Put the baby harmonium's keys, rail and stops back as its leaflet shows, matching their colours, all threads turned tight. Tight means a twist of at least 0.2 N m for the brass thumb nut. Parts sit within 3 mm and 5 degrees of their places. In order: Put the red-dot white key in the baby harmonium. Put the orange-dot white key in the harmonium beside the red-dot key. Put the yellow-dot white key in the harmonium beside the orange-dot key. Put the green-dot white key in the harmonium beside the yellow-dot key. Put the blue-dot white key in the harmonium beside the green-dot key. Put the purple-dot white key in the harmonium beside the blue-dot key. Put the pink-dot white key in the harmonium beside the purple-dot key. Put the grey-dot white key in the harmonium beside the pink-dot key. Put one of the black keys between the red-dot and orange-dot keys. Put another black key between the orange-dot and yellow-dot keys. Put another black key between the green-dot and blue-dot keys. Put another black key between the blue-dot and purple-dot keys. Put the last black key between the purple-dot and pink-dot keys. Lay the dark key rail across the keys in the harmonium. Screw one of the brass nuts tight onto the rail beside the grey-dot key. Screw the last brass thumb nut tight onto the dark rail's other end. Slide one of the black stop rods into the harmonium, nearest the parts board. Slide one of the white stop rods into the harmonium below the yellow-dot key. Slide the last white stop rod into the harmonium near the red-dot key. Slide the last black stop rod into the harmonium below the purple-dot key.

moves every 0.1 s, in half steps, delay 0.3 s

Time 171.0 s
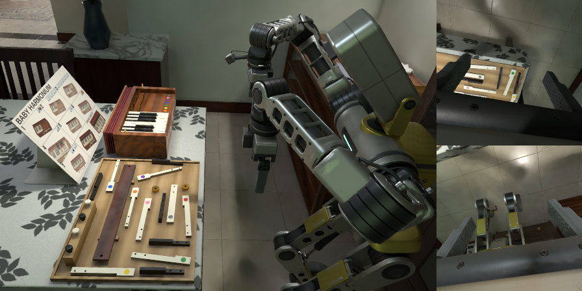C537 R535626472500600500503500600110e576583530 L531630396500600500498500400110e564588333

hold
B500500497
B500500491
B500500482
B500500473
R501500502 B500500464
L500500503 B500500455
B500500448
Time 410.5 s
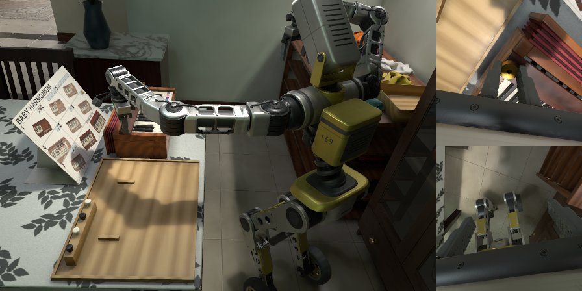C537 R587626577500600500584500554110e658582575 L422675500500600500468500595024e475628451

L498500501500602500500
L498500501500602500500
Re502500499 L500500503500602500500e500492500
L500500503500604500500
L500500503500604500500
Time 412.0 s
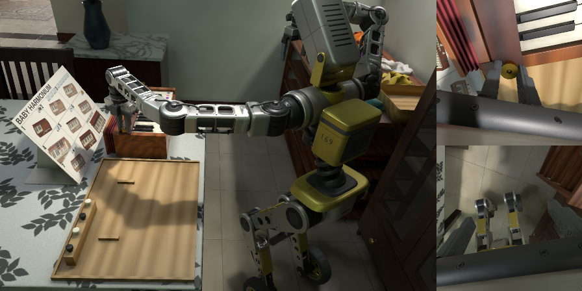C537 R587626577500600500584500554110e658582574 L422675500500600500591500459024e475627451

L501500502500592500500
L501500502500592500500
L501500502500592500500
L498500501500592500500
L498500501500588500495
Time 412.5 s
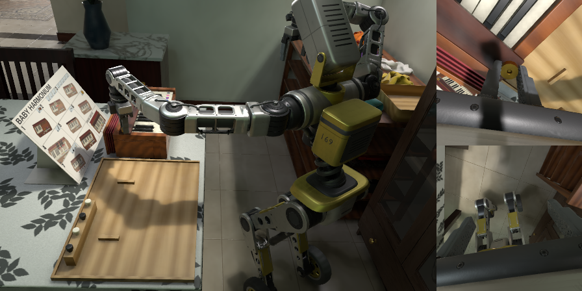C537 R587626577500600500584500554110e658582574 L422675500500600500533500406026e475628451

L498500501500554500500
L500500500500518500505
L501500502500502500505
L501500502500500500505
hold
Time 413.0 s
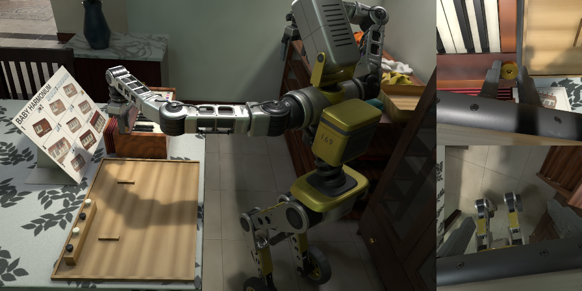C537 R587626577500600500584500554110e658582574 L422675500500600500475500403025e475628451

hold
L501500502500522500505
L501500502500540500500
L498500501500532500500
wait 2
L501500502500502500510
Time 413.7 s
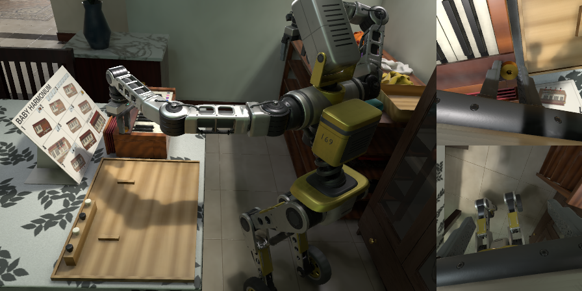C537 R587626577500600500584500554110e658582574 L422675500500600500457500410025e475628451

L501500502500502500508
hold
L499500498
L499496498
L499468498500498500500
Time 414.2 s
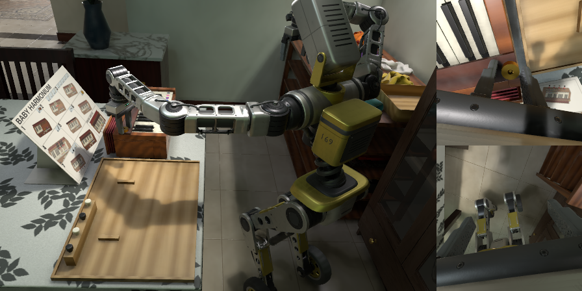C537 R587626578500600500584500554110e659582574 L422675500500600500456500410033e475628451

L499436496501492502500e503474498
L498412480505476506500
L494402458507460510500
L492416441511444512500
L490438435513434515500
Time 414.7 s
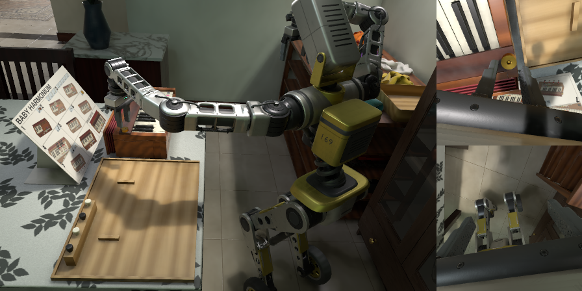C537 R587626578500600500584500553110e658582574 L422665499499600501460500408033e475625451

L489458431518430514500
L490470428522428514500
L490478425524430512500
L490484425525432511500
L489490424529432509500
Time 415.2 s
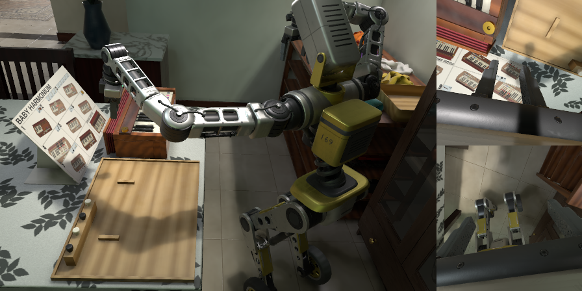C537 R587626578500600500584500554110e658582574 L420647482483598509517512402033e478622436

L489496424530432508500
L489500424534434505500
L489504424536436506500
L490508425539436506500e546532447
L490512425541438505500
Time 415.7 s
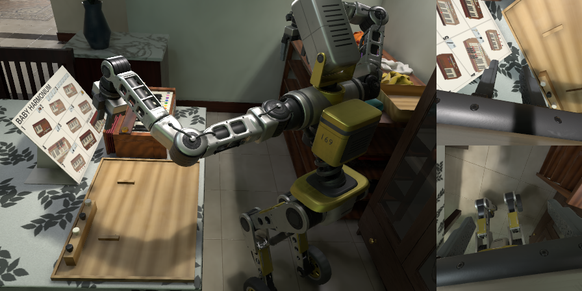C537 R587626577500600500584500554110e658582574 L417643461464592517570538439033e487628417

L490516425543440501500
L490520425544442500500
L490524428547444500500e548538468
L491528430550446501500e546544474
L493532433553446498500e545548480
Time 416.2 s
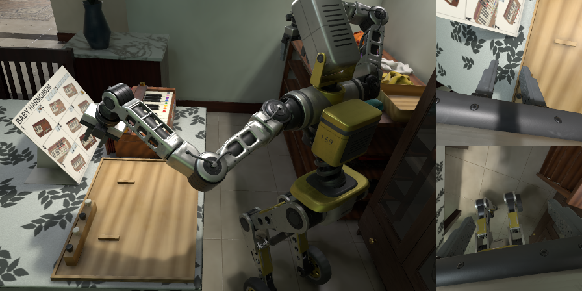C537 R587626577500600500584500554110e658582574 L415646440448582525585552506033e500636403

L492538434555448497500e542550487
L492546434555452497500e540552493
L493558436554454496500e539554499
L493576443548462495500e534556505
L494590450539470496500e528556512
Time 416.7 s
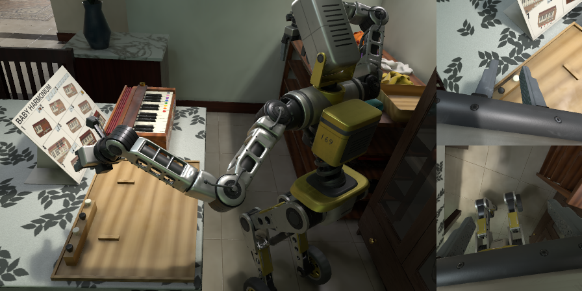C537 R587626578500600500584500554110e658582574 L413656421434568532565531569033e513648396

L498584470523482498500e521546515
L499566488510494500500
L499536498
L500512500
hold
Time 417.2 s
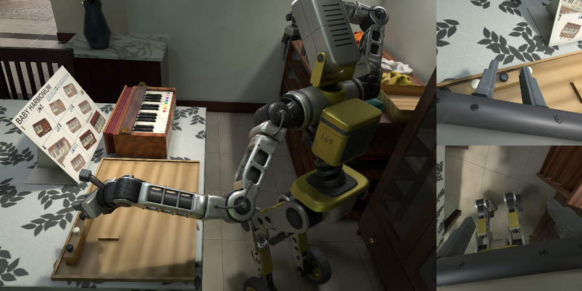C537 R587626577500600500584500554110e658582574 L411677409426557535543500590033e521662398

L502500499
hold
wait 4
L494524502
L486548505
L485548506
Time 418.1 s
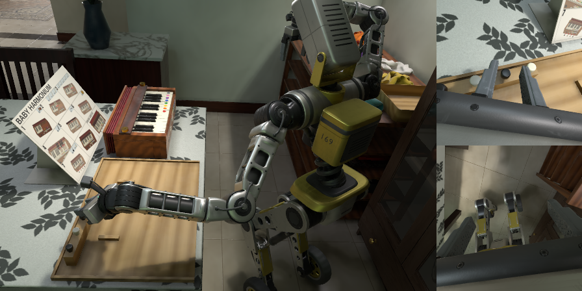C537 R587626577500600500584500554110e659582574 L411680409426557535543500590033e522664399

L487536507
L492524503
L497516502
L498508501
L500502500500500500467
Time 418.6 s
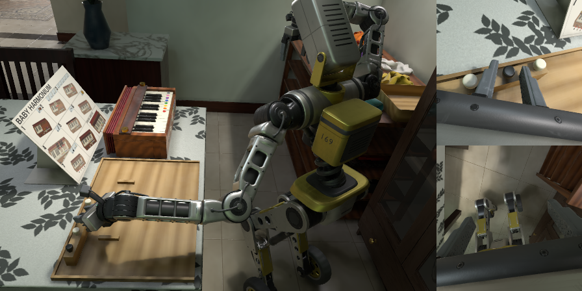C537 R587626577500600500584500554110e659582574 L408690410426557535543500590033e520667402

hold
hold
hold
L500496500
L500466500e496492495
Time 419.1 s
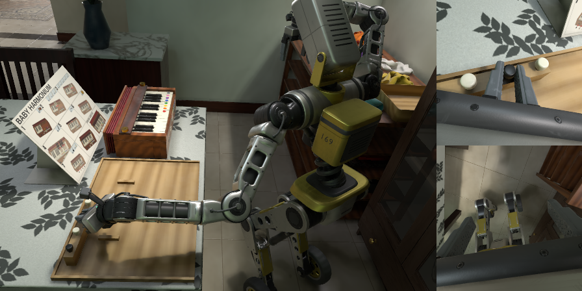C537 R587626577500600500584500554110e659582574 L408691410426557535543500590017e520667402

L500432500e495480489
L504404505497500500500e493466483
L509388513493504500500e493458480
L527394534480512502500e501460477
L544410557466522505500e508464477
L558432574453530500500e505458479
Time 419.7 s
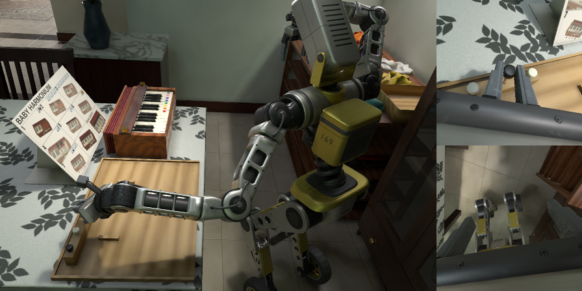C537 R587626577500600500584500554110e658582574 L408678410426558535543501590018e519663400

L567452582442540495500e495450484
L572470586440546489500e483444490
L575484589441548483500e468446501
L577492592444552481500e459446508
L578498594449556480500e450454519
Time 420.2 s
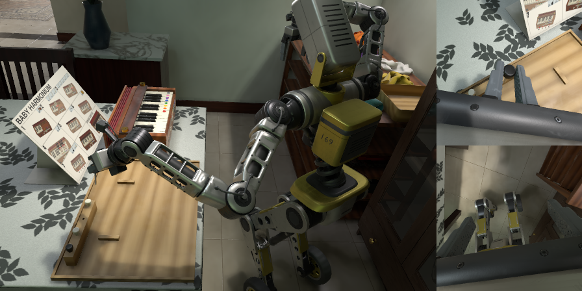C537 R587626577500600500584500554110e658582574 L421655427433569528562531572017e519651394

L578504597453558482500e447464526
L576508598458560486500e446466532
L574514599464562494500e452476532
L573520600467564502500
L570524600469564508500
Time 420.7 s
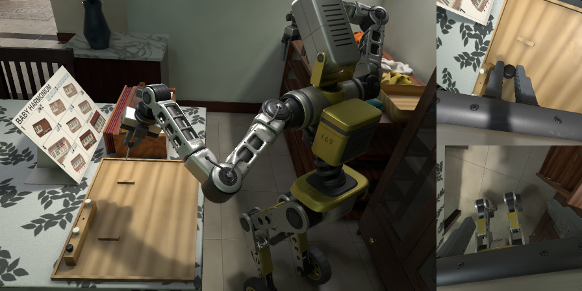C537 R587626577500600500584500554110e658582574 L442653452457589514590542512017e508637397

L566528601471564514500
L561534601471562521500
L559540598468560524500
L555548596463560524500
L551558591462558523500
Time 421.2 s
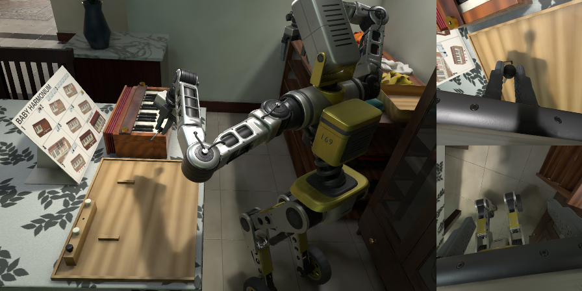C537 R587626577500600500584500554110e658582574 L461659480459591507575538446017e494630408

Re500500500 L545570586459554518500e450502632
L536580580459550512500
L522592568465542506500
L509600550474530502500
L497584527486518498500
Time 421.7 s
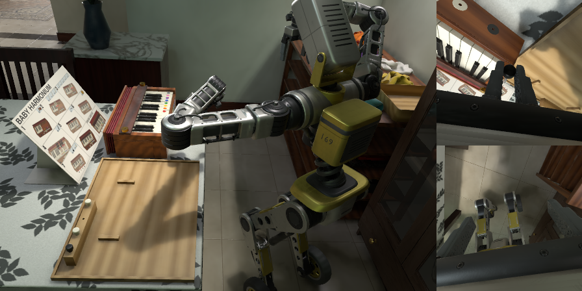C537 R587626577500600500584500554110e658582574 L476674506444583503526520406017e477628439

L490558510
L484534502499502498500
L483516500500500500500
L488506501
hold
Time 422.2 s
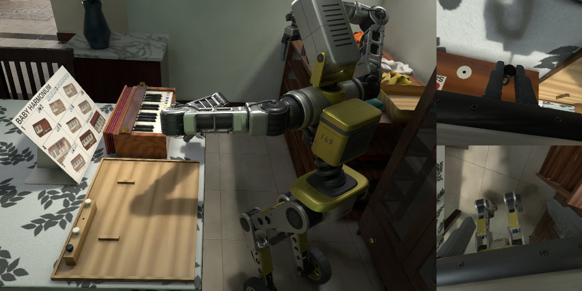C537 R587626577500600500584500554110e658582574 L477696518443582499501500400017e475634457

hold
hold
L494498499
L489498498
L487498499
L490500500
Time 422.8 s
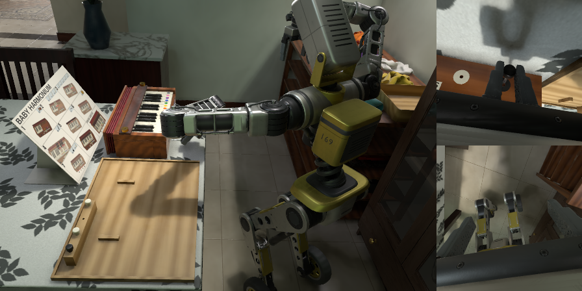C537 R587626577500600500584500554110e658582574 L475699518443582499501500400017e475635456

L493500500
L493500500
L493500500
L493500500
hold
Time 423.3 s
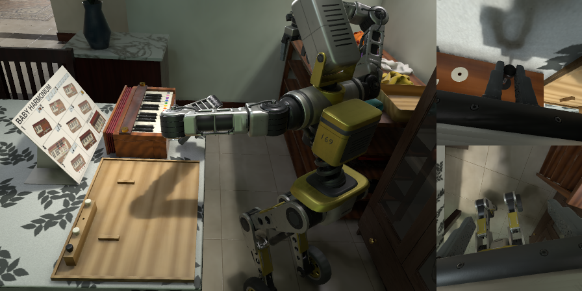C537 R587626577500600500584500554110e658582574 L472699518443582499501500400017e475635454

hold
hold
L487500499
L474500499
L468500501
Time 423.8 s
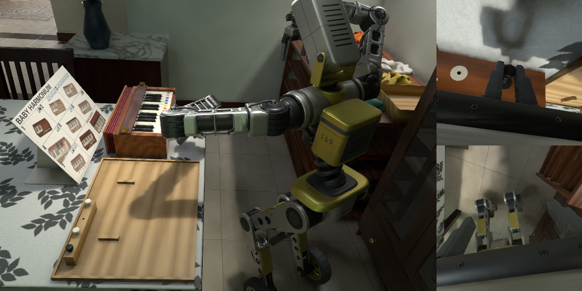C537 R587626577500600500584500554110e658582574 L471699518443582499501500400017e475635454

L470500500
L476498500
L486498501
L493500500
L497500500498500501515
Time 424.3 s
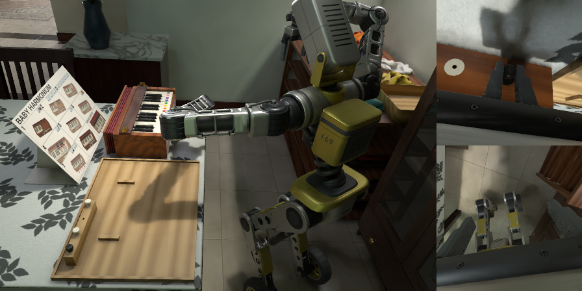C537 R587626577500600500584500554110e658582574 L464699518443582499501500400017e475634452

hold
hold
hold
L503498500
L516482501
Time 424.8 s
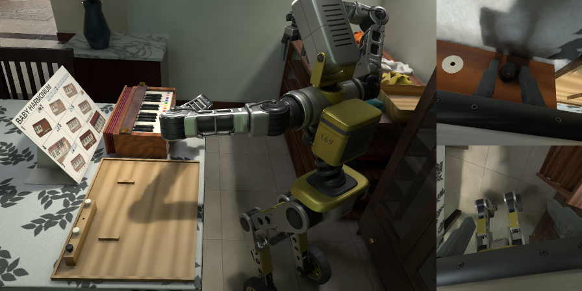C537 R587626577500600500584500554110e658582574 L463698517443582499501499400032e475634451

L527462500
L525448494503498500500
L513440483506492501500
L495426459517480503500
L480414438528464504500
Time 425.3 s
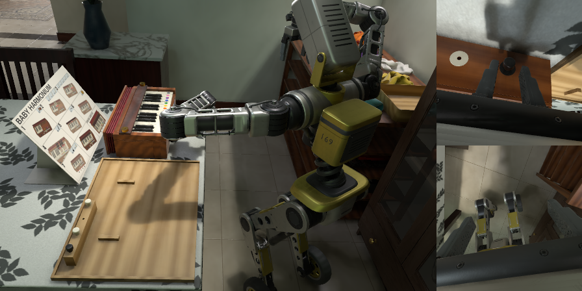C537 R587626578500600500584500554110e658582574 L467693517442582499501500400032e475633452

L469420426539452506500
L462434427546446506500
L458444425549442506500
L454448422549442506500
L452454421551444505500
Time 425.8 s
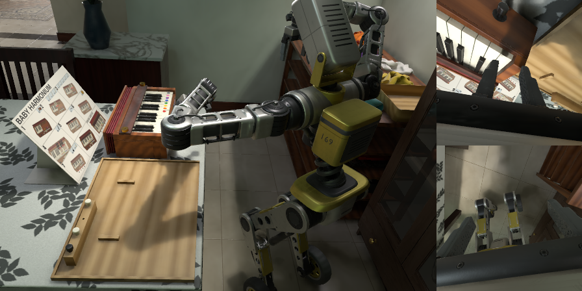C537 R587626577500600500584500554110e658582574 L463672503439579502530525408032e478628435

Re500500500 L451458422554444506500e558518420
L450462420554446506500
L447466420552448504500
L446470418552448504500
L444474417555448504500e557534459
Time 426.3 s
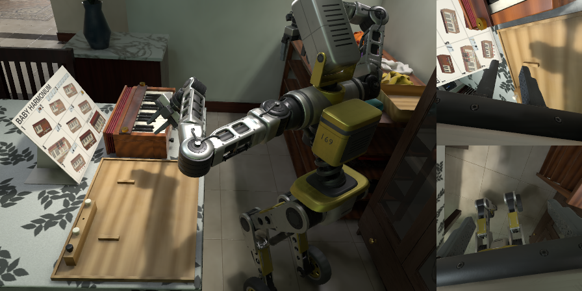C537 R587626577500600500584500554110e659582574 L449658479432573505568565466032e496631406

L444480417557448503500e551540468
L444486417557450503500e547536473
L444492417557452503500e540538483
L443498415558452502500e535540490
L444510417560454501500e531538492
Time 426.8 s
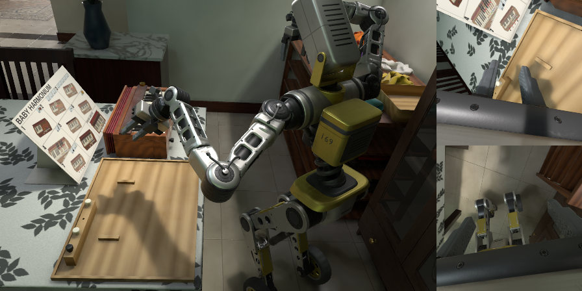C537 R587626577500600500584500553110e659582574 L435651458427568507567568531032e509638396

L444522420560454501500e524542500
L446540423560454501500e521546505
L450558428557458500500e521552509
L460580442547466500500e521552512
L472596461536476501500e521548512
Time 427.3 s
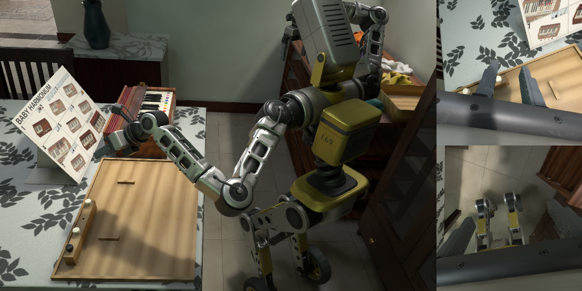C537 R587626577500600500584500554110e659582574 L420654435422562510538533587032e518649394

L485590479520486500500e520540510
L495570494507494500500
L500538500
hold
hold
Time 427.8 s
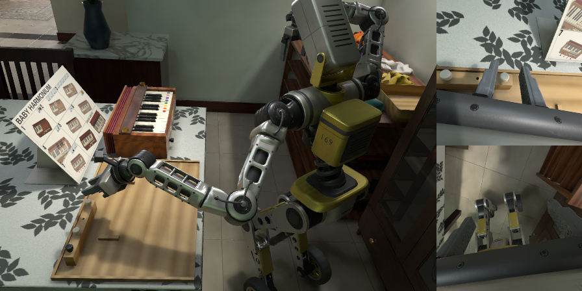C537 R587626577500600500584500554110e658582574 L411677423419558512514500599032e523662397

hold
L493526500
L484548502
L482548503
L488536504e494514512
L492524503
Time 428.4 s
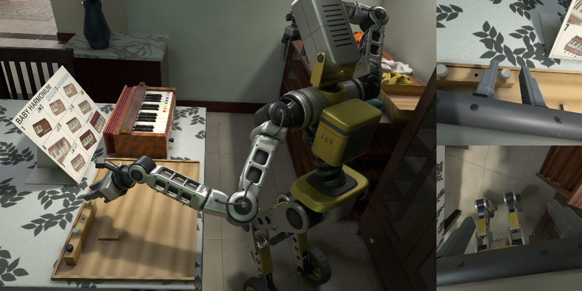C537 R587626578500600500584500554110e658582574 L411682423419558511514500599032e524664398

L496516501
L497506500
L499500498500500500468
hold
hold
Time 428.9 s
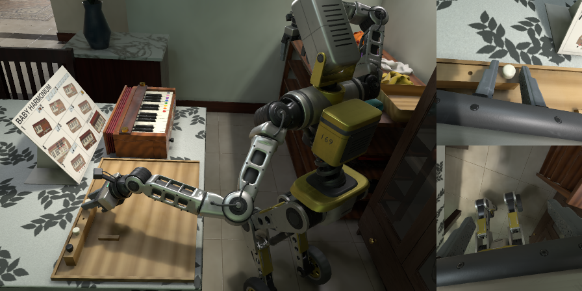C537 R587626577500600500584500554110e658582574 L408691424419558511514500599032e522666400

hold
L500494500
L500466500
L501434502
L504408505498502501500e487472489
L508396514496504501500e483470493
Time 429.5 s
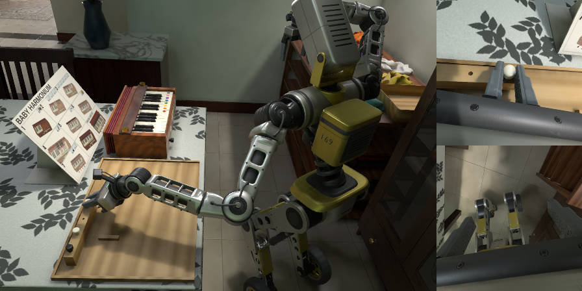C537 R587626577500600500584500554110e658582574 L408691423419558511514500599017e522666400

L523402538484510499500e481464491
L539418561473518500500e484464492
L550440580458528501500e484464492
L557458595448538500500e478458494
L562474603443542500500e470454500
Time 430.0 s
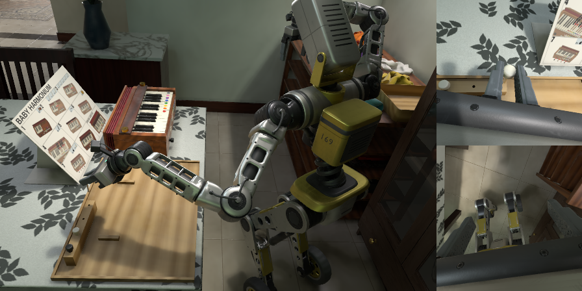C537 R587626577500600500584500554110e658582574 L410667428419558512518506598017e519658397

L565486606440544499500e460454509
L566496608442544498500e450454519
L566502608444546498500e442450530
L565508606444546498500e435450540
L565512606446546497500e428454555
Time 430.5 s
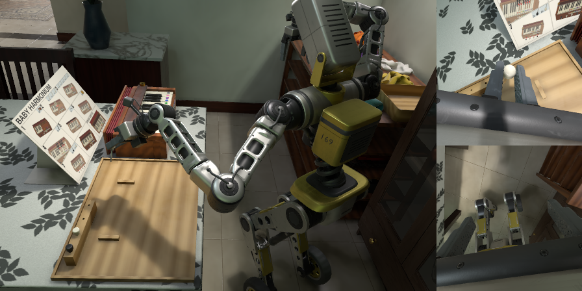C537 R587626577500600500584500554110e658582574 L426656454423563509549549572017e511646397

L563516607445548496500e422454574
L563518607445550496500
L562522606448550496500
L560526607449550495500
L560530607449550495500e448464626
